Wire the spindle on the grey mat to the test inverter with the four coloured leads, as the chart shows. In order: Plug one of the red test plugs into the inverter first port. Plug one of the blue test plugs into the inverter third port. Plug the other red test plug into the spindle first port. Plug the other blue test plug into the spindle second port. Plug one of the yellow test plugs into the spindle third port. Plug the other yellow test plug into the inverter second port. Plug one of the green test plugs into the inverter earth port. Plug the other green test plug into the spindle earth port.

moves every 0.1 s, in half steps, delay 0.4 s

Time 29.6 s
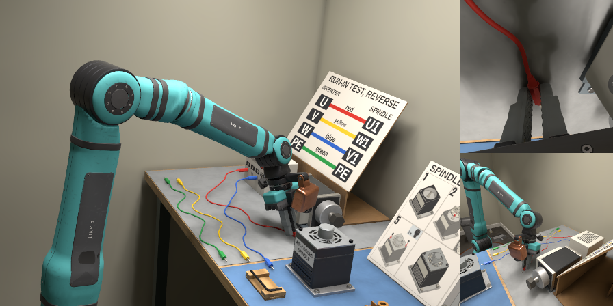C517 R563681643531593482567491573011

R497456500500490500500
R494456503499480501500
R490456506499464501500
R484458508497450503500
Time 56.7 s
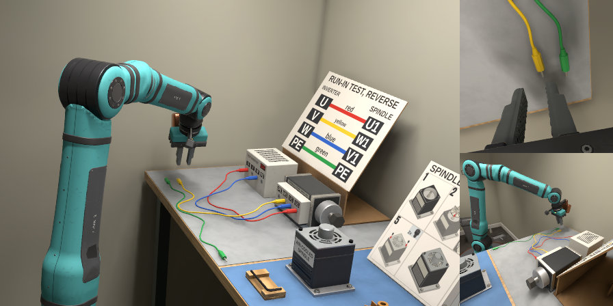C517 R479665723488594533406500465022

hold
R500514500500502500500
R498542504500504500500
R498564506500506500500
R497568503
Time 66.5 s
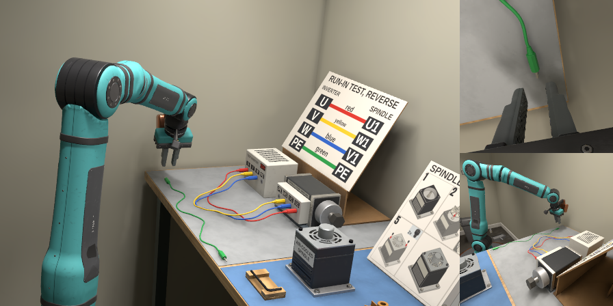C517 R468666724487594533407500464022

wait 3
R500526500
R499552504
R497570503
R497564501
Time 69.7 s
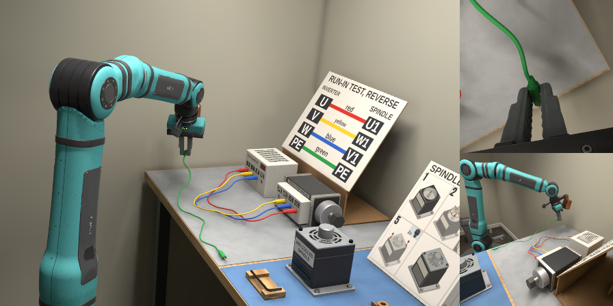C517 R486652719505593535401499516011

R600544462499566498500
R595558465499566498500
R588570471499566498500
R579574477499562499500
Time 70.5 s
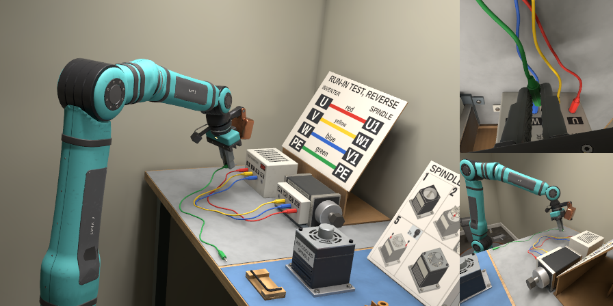C517 R519660707527594522438500578011

R520502504
hold
hold
hold
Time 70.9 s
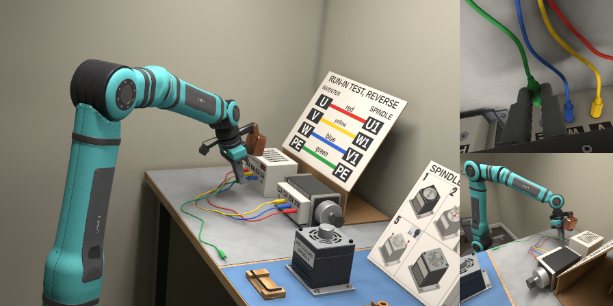C517 R528670706532594514460500592011

hold
hold
R517498505500502500500
R532498512
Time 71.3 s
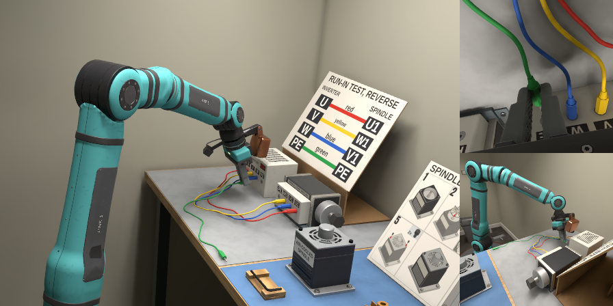C517 R530670707532594514461500592011

R536500513
R528500510500502500500
R521498507
R519496506
R519496506
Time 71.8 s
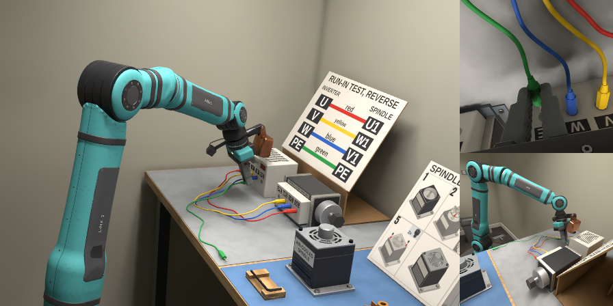C517 R534670708532594513462500592011

R519496506
R524498510
R526498511
R524498510
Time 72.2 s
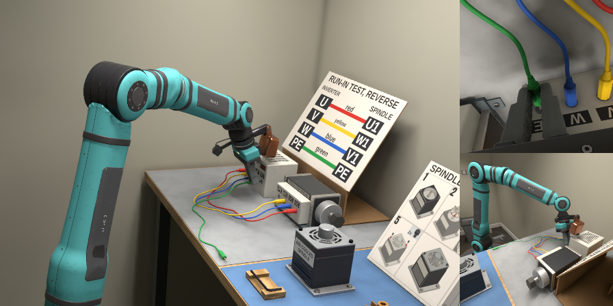C517 R538671710532594513462500593011

hold
hold
R506498502
R498498499
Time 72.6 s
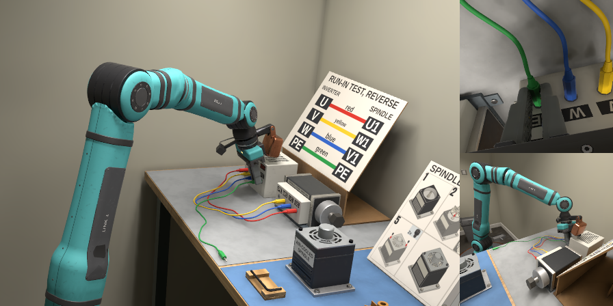C517 R540671711531594512463501593011

R496498498
hold
hold
R499496497501500498511
hold
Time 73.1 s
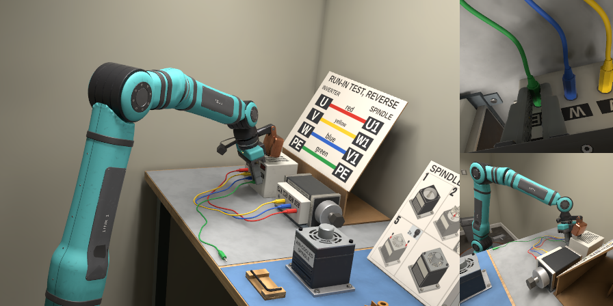C517 R540671711531594512462500593011

hold
hold
R497494497
R492478494
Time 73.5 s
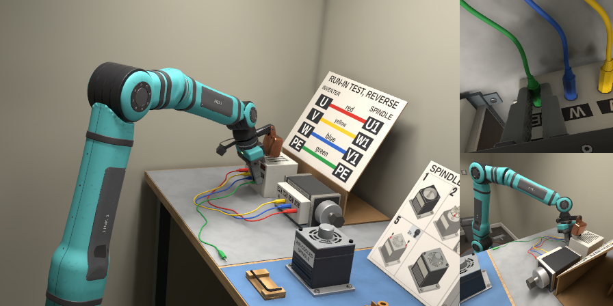C517 R540671711532594513462500593022

R485460483500502500500
R474444448500510500500
R468442409500520500500
R466454373500538500500
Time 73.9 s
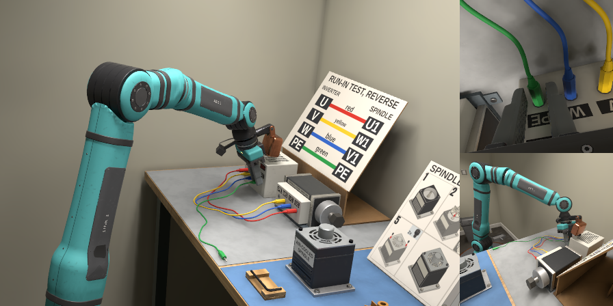C517 R540671711533594513462500593022

R468474355500552500500
R469490347500562500500
R472496344500566500500
R472498342500568502500
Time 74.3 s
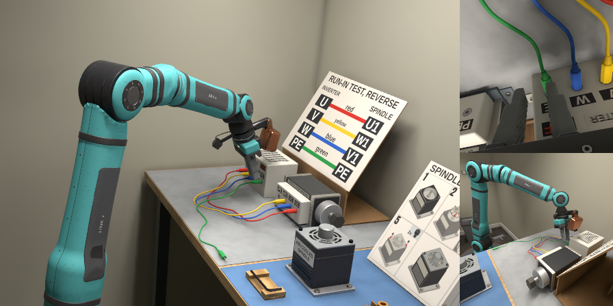C517 R536663704533594511467500594022

R471498342498568502500
R470498342498568500500
R468498343498568500500
R468498342498568501500
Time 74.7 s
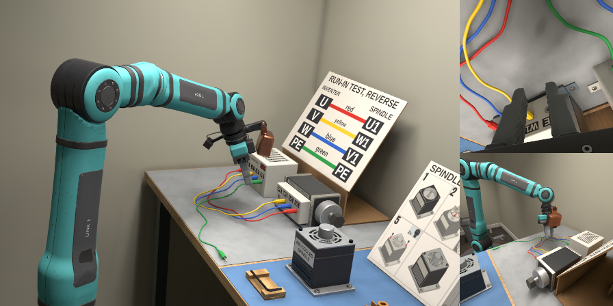C517 R531660679535594501500499600022

R468500344498570501500
R469502344498570501500
R468504345498568501500
R467510346498568501500
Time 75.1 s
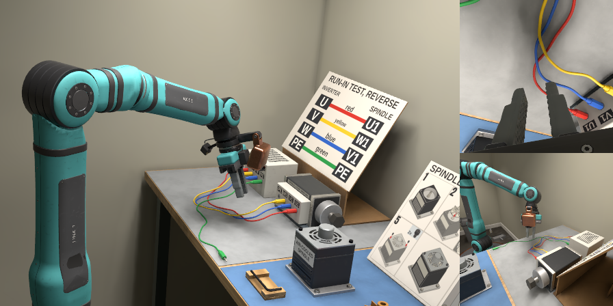C517 R526660652532594487539499592022

R467514354499566501500
R473524384497554500500
R482530423497540501500
R491524460498524499500
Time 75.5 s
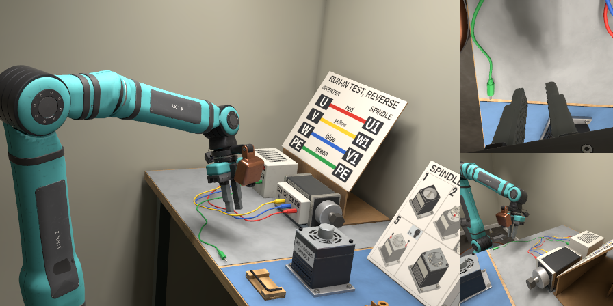C517 R520661622522594475576499565022

R497512483
hold
hold
hold
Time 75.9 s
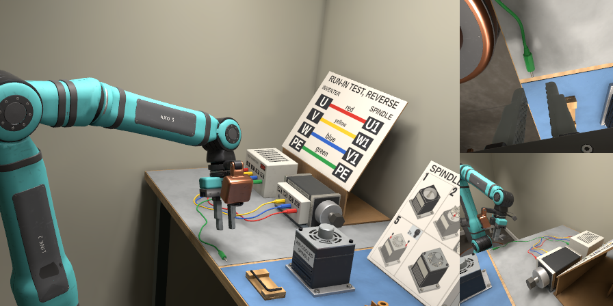C517 R516665603513594469592500539022

hold
hold
R497498501
hold
hold
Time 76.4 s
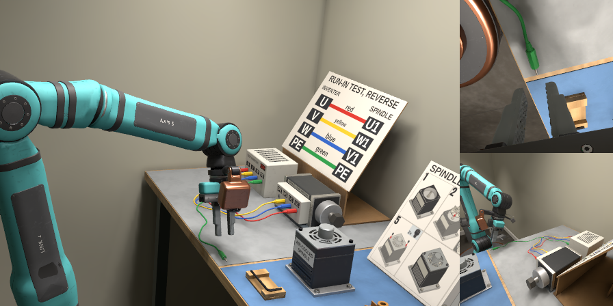C517 R516666602513594468593500536022

hold
R499528502
R499556504500498500500
R499572504
R497566501
R498550499
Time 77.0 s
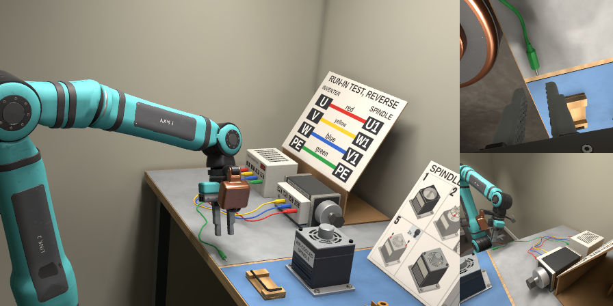C517 R516666602513594468593500536022

R498534499
R498518499
R498506499
hold
